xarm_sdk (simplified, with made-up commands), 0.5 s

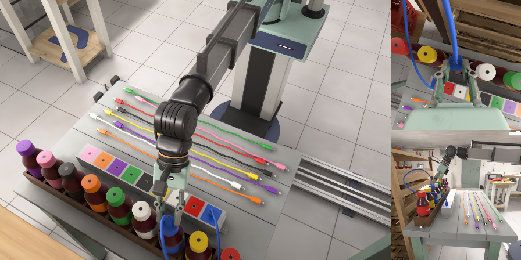R 918 109 1005, 54 19 -82, 33 -95 -1, 27. Base. Camera 1108 287 1666, -52 -29 -80, -48 88 -1
arm.set_servo_cartesian([917.7, 109.4, 1005.5, -179.6, -35.3, 18.8])
arm.set_gripper_position(241)
base.move(0.0, 0.0, 0.0)

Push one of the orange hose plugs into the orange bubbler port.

arm.set_servo_cartesian([894.2, 99.9, 1016.8, -179.7, -34.7, 19.4])
arm.set_gripper_position(238)
base.move(0.0, 0.1, 0.0)
